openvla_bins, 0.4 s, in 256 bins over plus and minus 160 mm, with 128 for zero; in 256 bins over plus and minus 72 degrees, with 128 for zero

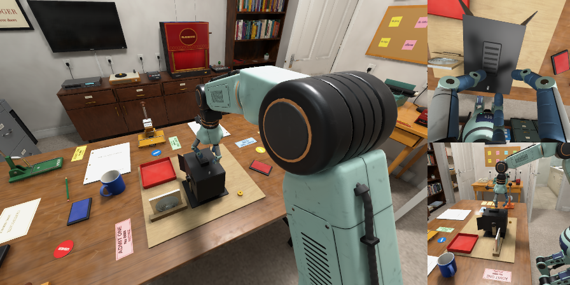R -16 49 664, -2 74 67, 100 -2 6, 52, tips 0 -34 146, 29 17 147, -29 17 147. Base. Camera 1431, 0 -80 -60

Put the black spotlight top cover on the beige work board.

111 129 132 121 137 133 93 128 128 128 128 128 128 128 128 128 128 128 128
